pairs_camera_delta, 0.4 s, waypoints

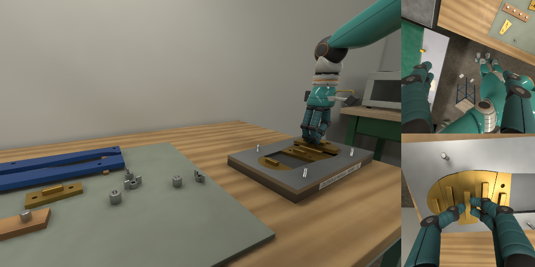R 330 14 557, -1 96 27, -84 14 -52, 6, tips 0 -13 144, 12 11 145, -12 10 146. L -387 -190 -239, 0 96 28, 70 -20 69, 126, tips 0 75 145, 12 -74 147, -12 -74 147. Base. Head -46 16. Camera 1069, 0 -96 -28

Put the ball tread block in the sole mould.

R: position x=+0 y=+13 z=+3 rotation rx=-0.2 ry=-0.2 rz=+0.1 grip=-6 thumb thumb_x=+0 thumb_y=+21 thumb_z=-11 index index_x=+0 index_y=-17 index_z=-8 middle middle_x=+0 middle_y=-18 middle_z=-8 | L: position x=+0 y=+0 z=+0 | base forward=+0 left=+0 turn_left=+0.0
